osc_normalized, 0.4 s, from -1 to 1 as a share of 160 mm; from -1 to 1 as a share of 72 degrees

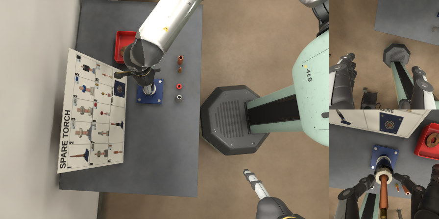R 609 -138 164, -1 0 -100, 14 -99 0, 44, tips 0 -32 145, 23 102 129, 0 30 147, -23 103 129. L 339 277 345, 0 0 -100, 0 -100 0, 126, tips 0 76 145, 23 -74 147, 0 -74 147, -23 -74 147. Base. Camera 556 78 880, -1 -14 -99, -100 9 0

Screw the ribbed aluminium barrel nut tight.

[0.003, 0.002, -0.003, -0.002, 0.002, 0.417, 0.66, 0.000, 0.030, 0.000, 0.000, 0.000, 0.000, 0.000, -0.035, 0.000, 0.000, 0.000, 0.000, 0.001, 0.000, 0.000, 0.000, 0.000, 0.000, -1.00, 0.000, 0.000, 0.000, 0.000, 0.000, 0.000, 0.000, 0.000, 0.000, 0.000, 0.000, 0.000, 0.000, 0.000, 0.000]
